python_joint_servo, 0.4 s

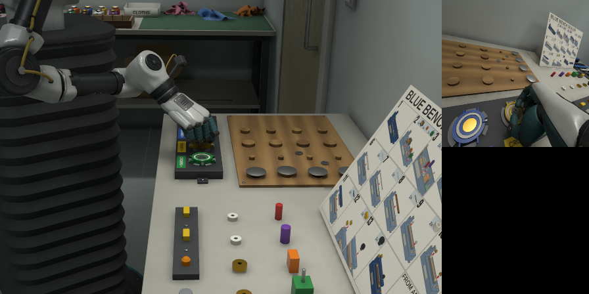R joints -41 21 124 -26 -64 98, 239 -376 25, 27 5 -96, 37 -93 5, 6, tips 17 32 106, 18 62 108, 7 43 69, -10 41 61, -21 40 55. Torso joints 457. Base. Camera -411 -1452 551, 50 77 -39, 84 -54 2
arm.servo_j([-0.719, 0.368, 2.159, -0.446, -1.116, 1.710])
arm.gripper.move(0.006)
arm.move_thumb(0.017, 0.032, 0.106)
arm.move_index(0.018, 0.062, 0.108)
arm.move_middle(0.007, 0.043, 0.069)
arm.move_ring(-0.010, 0.041, 0.061)
arm.move_little(-0.021, 0.040, 0.055)
torso.move(0.457)
base.move(0.000, 0.000, 0.000)

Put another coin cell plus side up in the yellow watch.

arm.servo_j([-0.722, 0.366, 2.152, -0.450, -1.109, 1.720])
arm.gripper.move(0.003)
arm.move_thumb(0.018, 0.032, 0.106)
arm.move_index(0.018, 0.060, 0.107)
arm.move_little(-0.021, 0.040, 0.056)
